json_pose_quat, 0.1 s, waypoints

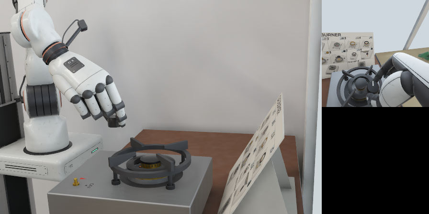R 484 -271 256, 20 38 -90, 86 -52 -3, 17, tips 22 41 176, 23 95 178, 9 64 89, -14 61 79, -31 59 72. Base. Camera 950 -1119 514, -36 90 -24, 93 36 -4
{"arm": {"position": [0.484, -0.271, 0.256], "rotation": [0.120, -0.851, -0.477, -0.185], "gripper": 0.017, "thumb": [0.022, 0.041, 0.176], "index": [0.023, 0.095, 0.178], "middle": [0.009, 0.064, 0.089], "ring": [-0.014, 0.061, 0.079], "little": [-0.031, 0.059, 0.072]}, "base": [0.000, 0.000, 0.000]}

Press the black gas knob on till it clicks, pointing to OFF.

{"arm": {"position": [0.442, -0.315, 0.204], "rotation": [0.128, -0.838, -0.500, -0.178], "gripper": 0.002, "thumb": [0.025, 0.070, 0.167], "index": [0.026, 0.066, 0.169], "middle": [0.009, 0.063, 0.089], "little": [-0.030, 0.058, 0.073]}, "base": [0.000, 0.001, -0.001]}
